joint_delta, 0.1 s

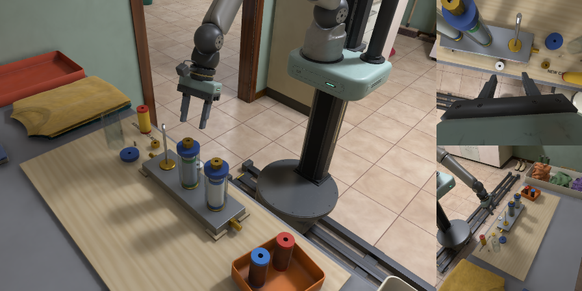R joints 14 42 17 94 -11 25 -10, 678 3 141, 36 10 -93, 27 -96 0, 53. Torso joints 579. Base. Camera 1173 619 688, -54 -56 -63, -73 69 1

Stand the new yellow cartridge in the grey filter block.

R563517521465504545441500 B500500500
